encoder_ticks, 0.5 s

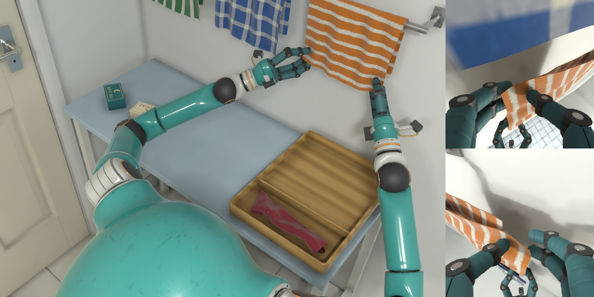R joints 74 38 -14 102 -139 13 -11, 688 -55 321, 67 61 41, 53 -1 -85, 23, tips 0 -21 145, 12 20 147, -12 17 147. L joints 71 60 -19 102 -151 -1 21, 683 152 332, 67 -61 42, -53 1 85, 18, tips 0 17 146, 12 -17 147, -12 -20 147. Torso joints 309. Base. Camera -257 -363 966, 56 47 -68, 65 -76 1
2894,2483,1883,3209,468,2194,1928,23,0,-21,145,12,20,147,-12,17,147,2858,2735,1837,3211,327,2037,2288,18,0,17,146,12,-17,147,-12,-20,147,309,0,0,2048

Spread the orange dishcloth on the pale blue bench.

2869,2439,1948,3300,431,2325,1958,6,0,-14,145,12,10,147,-12,8,147,2822,2755,1886,3296,353,2117,2297,0,0,6,146,12,-6,147,-12,-10,147,309,0,0,2048
